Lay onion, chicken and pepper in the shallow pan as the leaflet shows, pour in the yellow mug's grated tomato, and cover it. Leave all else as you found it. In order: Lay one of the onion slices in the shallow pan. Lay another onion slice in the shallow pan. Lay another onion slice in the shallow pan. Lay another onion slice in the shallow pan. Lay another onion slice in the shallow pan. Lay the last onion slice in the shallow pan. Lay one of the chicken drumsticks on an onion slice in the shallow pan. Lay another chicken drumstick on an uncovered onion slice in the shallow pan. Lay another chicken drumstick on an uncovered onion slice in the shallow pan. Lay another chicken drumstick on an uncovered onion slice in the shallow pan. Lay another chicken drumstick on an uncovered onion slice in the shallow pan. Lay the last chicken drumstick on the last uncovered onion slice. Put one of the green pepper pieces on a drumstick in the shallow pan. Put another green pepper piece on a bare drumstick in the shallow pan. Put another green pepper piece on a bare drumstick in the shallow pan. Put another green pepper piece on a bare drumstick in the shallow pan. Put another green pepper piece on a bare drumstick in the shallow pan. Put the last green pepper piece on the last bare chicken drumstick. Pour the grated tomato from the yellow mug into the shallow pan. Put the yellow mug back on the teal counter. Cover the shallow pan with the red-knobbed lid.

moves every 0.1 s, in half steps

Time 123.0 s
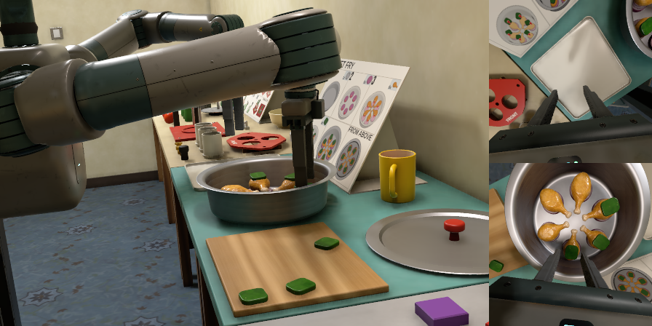C514 R525586538500600500533500594051e517514453 L488576630500600500468500405065e420504681

R501432423500546500500
R501446401500572500500e475462409
R501464397500592500500e472468405
R500482403500604500500e472478415
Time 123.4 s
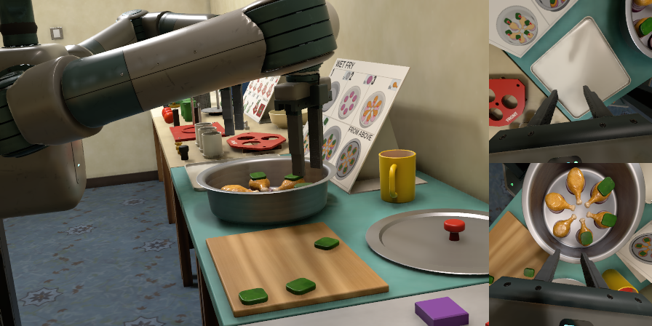C514 R526578522500600500569500572051e514508440 L488576630500600500468500405065e420504681

R502492407500608500500e472488419
R501496409500610500500e469490421
R502498407500610502500e467494420
R500498407500610502500e465496422
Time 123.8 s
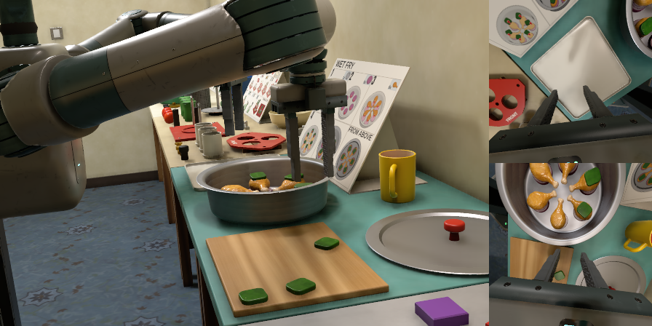C514 R526577507500600500599500516051e508506425 L488576630500600500468500405065e420504681

R502500407500610500500e463498424
R500504407500610500500e461500425
R502510405500606500500e457504423
R501524399500594500500
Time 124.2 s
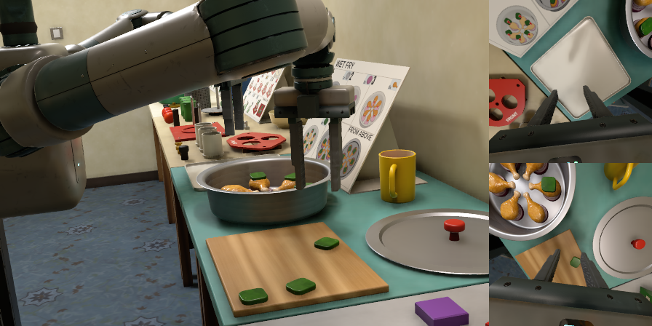C514 R527578491500600500589500454051e501505412 L488576630500600500468500405065e420504681

R501538399500576500500
R500546419498548500500
R499544449
R500534476
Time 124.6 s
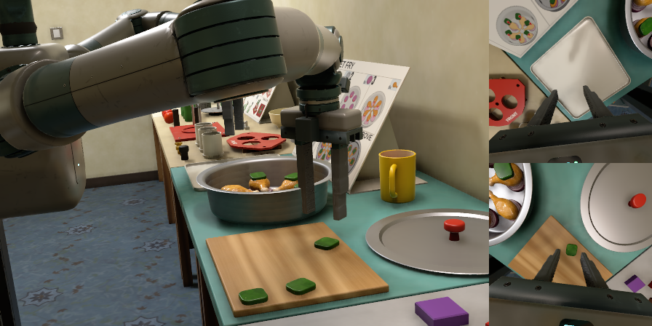C514 R527586478500600500573500432051e495510400 L488576630500600500468500405065e420504681

R499520492500502500500
R498510498
hold
hold
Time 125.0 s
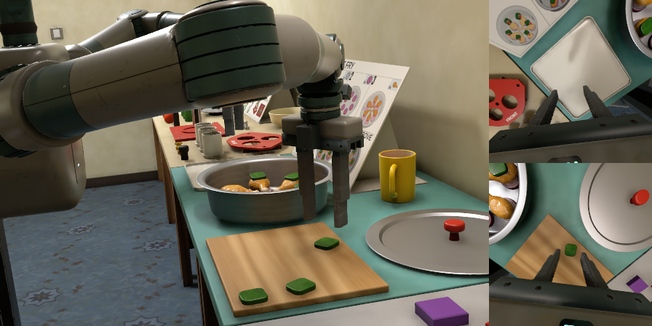C514 R527588478500600500573500431051e495512400 L488576630500600500468500405065e420504681

hold
hold
hold
hold
R498498502
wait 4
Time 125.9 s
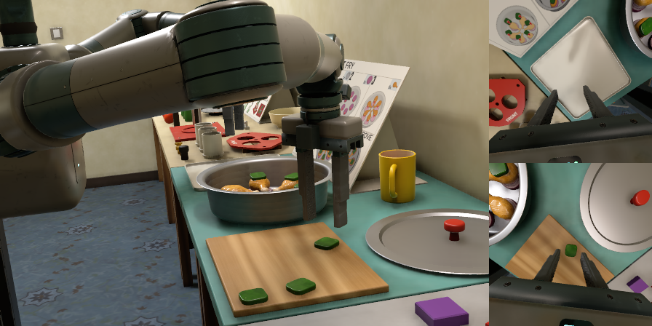C514 R527588478500600500573500431051e495512400 L488576630500600500468500405065e420504681

R498518498
R498538498
R498550498
R498548498
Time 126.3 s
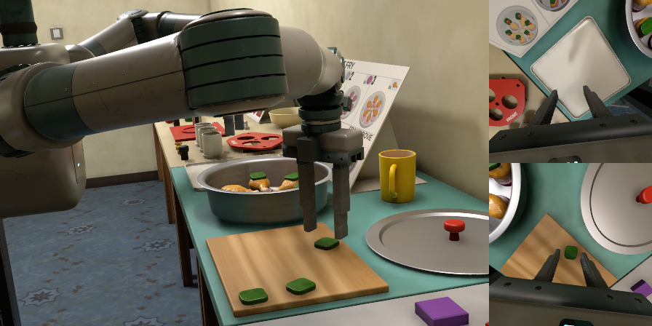C514 R527594478500600500573500431051e496514400 L488576630500600500468500405065e420504681

R498534498
R498522500
R498510500
hold
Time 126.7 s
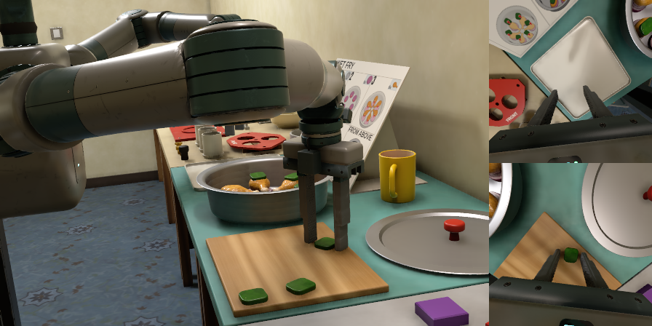C514 R527598478500600500573500431051e496517400 L488576630500600500468500405065e420504681

hold
hold
R498498498500500500479
Re501492504
hold
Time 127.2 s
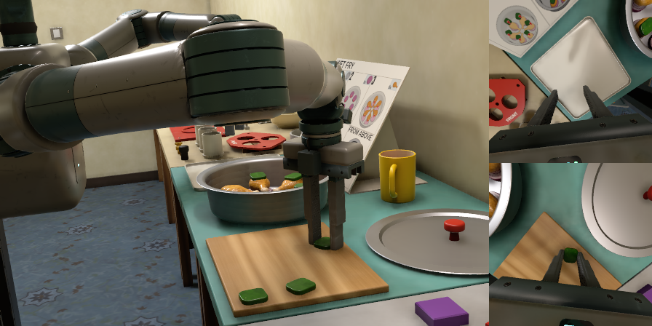C514 R527598478500600500573500431033e496517400 L488576630500600500468500405065e420504681

hold
R498486502
R498466502500500500497
R494436511500494500497
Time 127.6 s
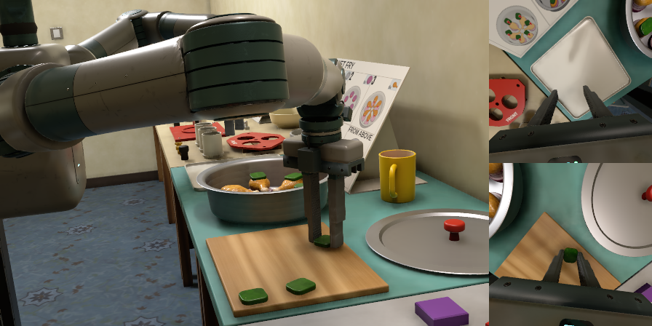C514 R527596478500600500573500431033e496515400 L488576630500600500468500405065e420504681

R488406525500482500500
R478398555500462500500
R465410588500440500500e534448568
R454440617500422500500e549456592
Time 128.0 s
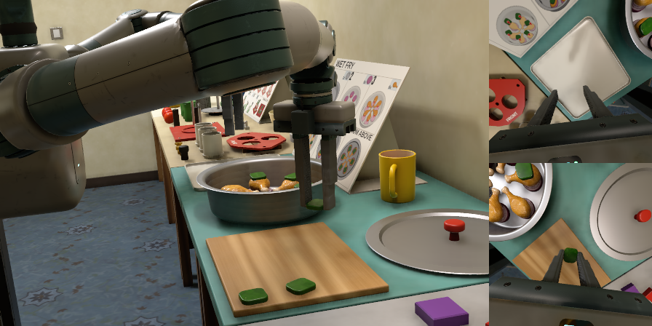C514 R525583484500600500581500442032e498508405 L488576630500600500468500405065e420504681

R448470632500412500500e557470608
R445490639500410500500e561484622
R445500641500410500500e559494630
R448518630500424500500e552504625
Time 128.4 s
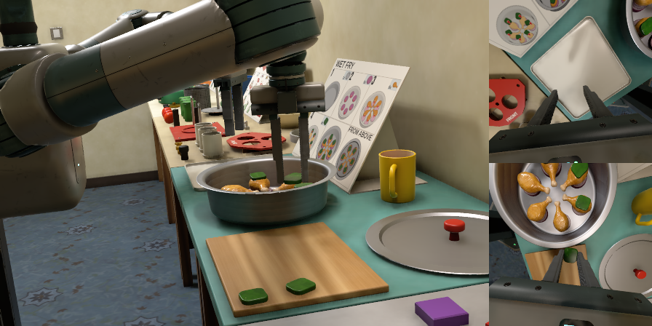C514 R516577509500600499600500495032e507503425 L488576630500600500468500405065e420504681

R455544609502448500500
R468560576502470500500
R482562542
R492548515
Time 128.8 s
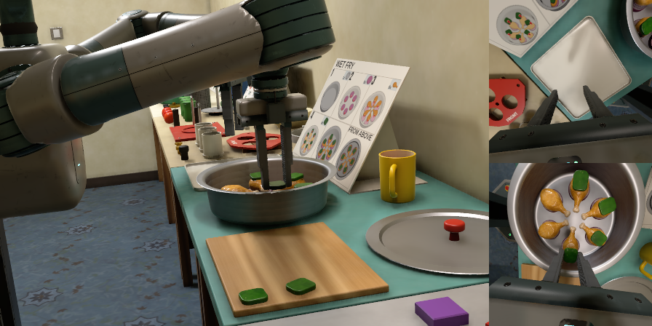C514 R510586524500600499598500520032e514507440 L488576630500600500468500405065e420504681

R495532503
R498516500
hold
hold
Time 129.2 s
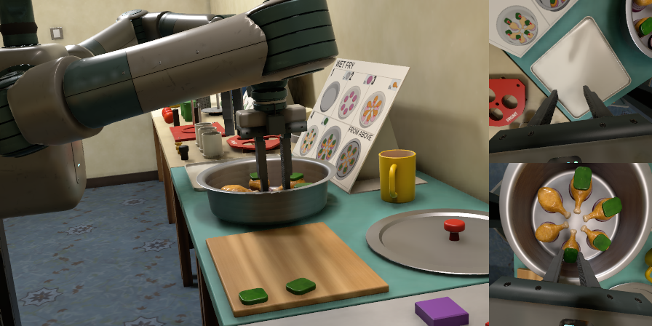C514 R509590525500600500598500520032e514510441 L488576630500600500468500405065e420504681

hold
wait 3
R499498496
hold
hold
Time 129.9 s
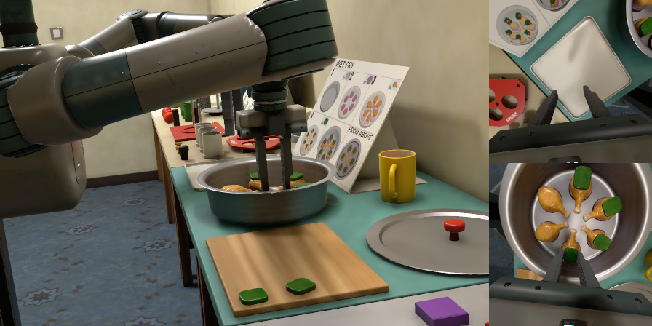C514 R509590525500600500598500520032e514510441 L488576630500600500468500405065e420504681

hold
hold
R498500498500500500519
hold
hold
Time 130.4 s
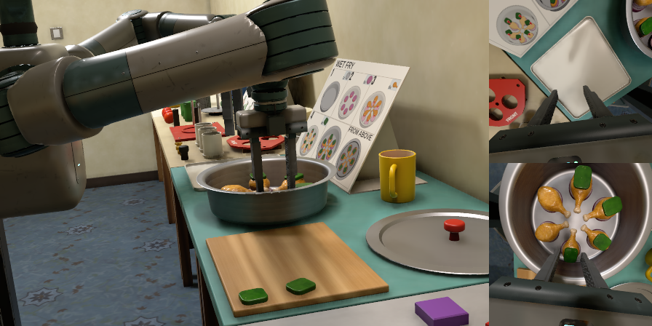C514 R509590524500600500598500520051e514510441 L488576630500600500468500405065e420504681

hold
R498486498
R499466496
R500444476500504500500
R500430443500510500500
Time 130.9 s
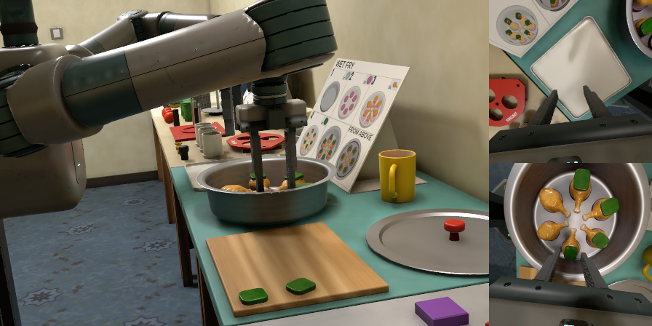C514 R509587524500600500598500520051e513508439 L488576630500600500468500405065e420504681

R502434405500522500500e460464405
R503454373500538500500
R501474357500554500500
R502490349500566500500
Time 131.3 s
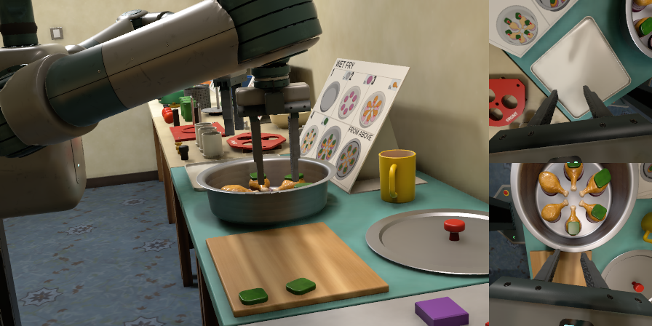C514 R510577505501600500600499500051e505503420 L488576630500600500468500405065e420504681

R503496347500572502500e421516363
R503500347500574502500e413520368
R502500349498574500500
R500500348498574500500
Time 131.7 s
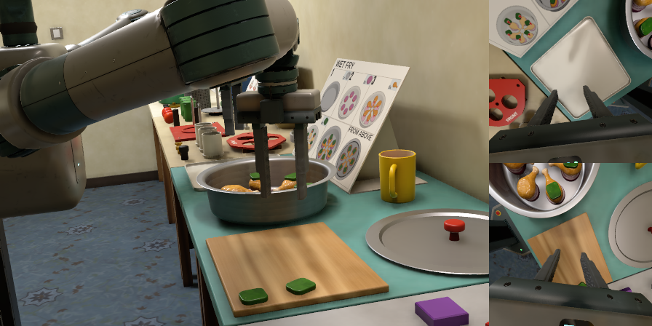C514 R511577483500600501593500464051e491507396 L488576630500600500468500405065e420504681

R503502347498572500500
R503510347498568500500
R503522355498556500500e400546414
R501534369498540500500
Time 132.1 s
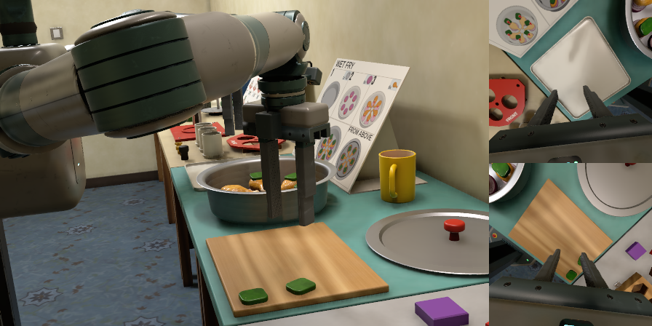C514 R512579454500600501568500426051e473515378 L488576630500600500468500405065e420504681

R501540397498522500500
R500542433498510500500
R501536464
R500526486
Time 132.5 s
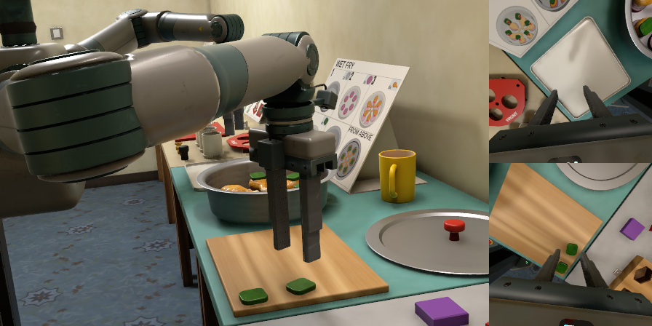C514 R513586440500600500560500420051e463521371 L488576630500600500468500405065e420504681

R499514496
R498506500500500500500
R498500500
hold
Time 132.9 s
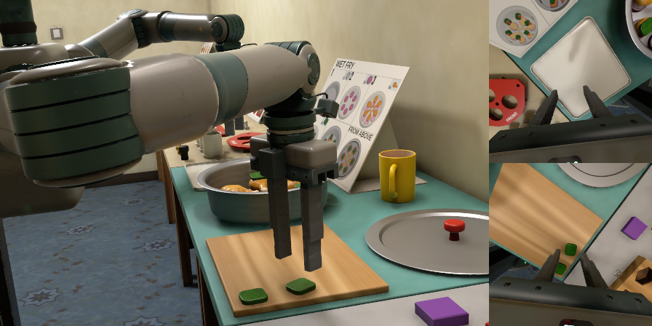C514 R513588439500600500560500420051e462522371 L488576630500600500468500405065e420504681

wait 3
R498498502
hold
hold
R500518502500506500500
R500538502500510500500
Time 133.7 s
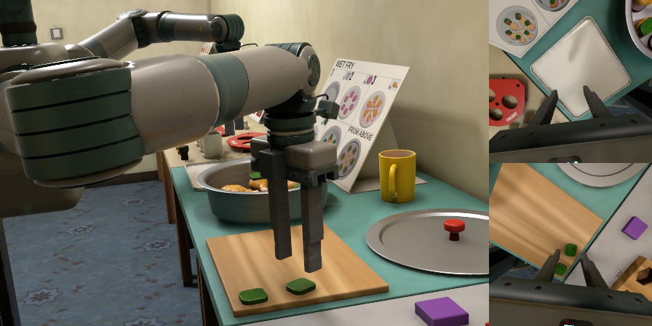C514 R513589440500600500559500419051e463522371 L488576630500600500468500405065e420504681

R500550500500510500500
R500546500
R498534500
R498522500
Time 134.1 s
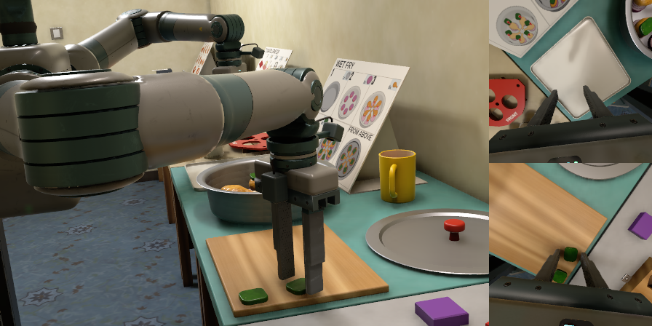C514 R513597440500600500556500417051e463524371 L488576630500600500468500405065e420504681

hold
hold
hold
hold
R498498502500500500479
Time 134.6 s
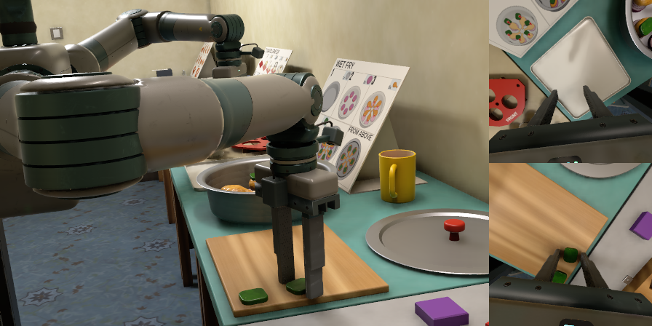C514 R513598440500600500556500417051e463524371 L488576630500600500468500405065e420504681

hold
hold
R498498500
R498486500500500500497
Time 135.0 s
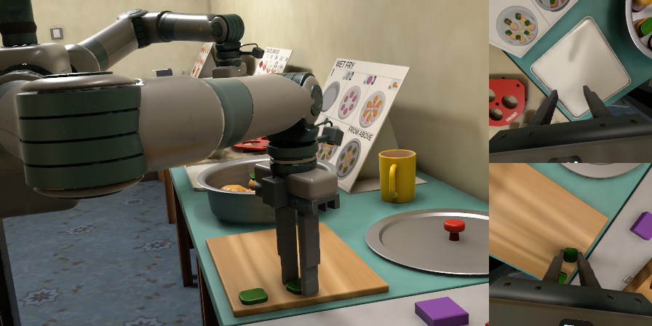C514 R513598440500600500556500417033e463524371 L488576630500600500468500405065e420504681

R498464502500500500497
R495438518500500500497e513472510
R487414545
R478410580500498500500
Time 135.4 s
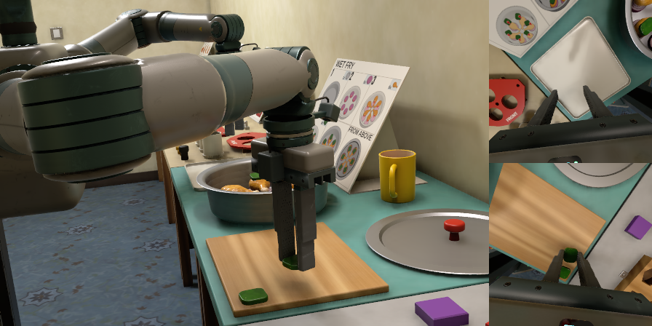C514 R512587444500600500556500417032e465521372 L488576630500600500468500405065e420504681

R471422611500496500500
R466444630498494500500
R465462642500494500500e602438592
R462476648500492500500e604438604
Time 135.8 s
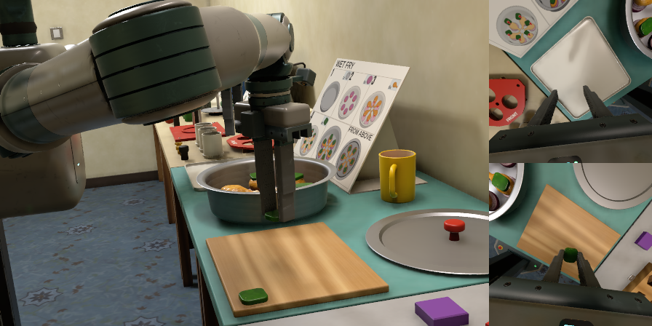C514 R507578466501600499558499419032e479511383 L488576630500600500468500405065e420504681

R461486650502492500500e602442618
R459494650502492500500e600452630
R461498652502492502500e595456638
R461500652502492502500e589462649
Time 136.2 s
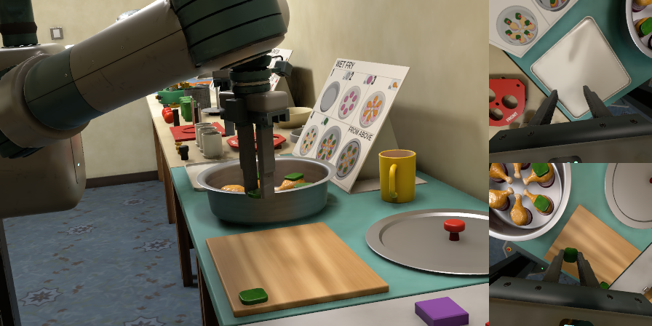C514 R500577491500600499562499422032e495502404 L488576630500600500468500405065e420504681

R461500652502492500500e580468656
R461502650502494500500e569472658
R461508650502494500500e559480662
R463524640e550496655
